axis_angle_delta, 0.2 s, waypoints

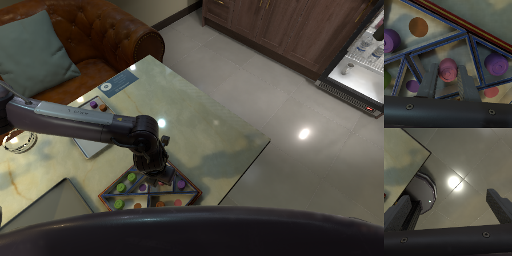R 457 -438 484, 1 0 -100, 0 -100 0, 110. L 307 101 41, 0 0 -100, -40 -92 0, 27. Base. Camera 123 -3 696, 52 -1 -86, -2 -100 0

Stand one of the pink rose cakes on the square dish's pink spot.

right position: 0.0 0.0 0.0; rotation: -0.96 -0.21 -0.19 0.1
left position: 0.0 -0.1 -0.4; rotation: 0.03 0.84 0.54 0.1; gripper: 3.1
base: 0.0 0.0 0.0
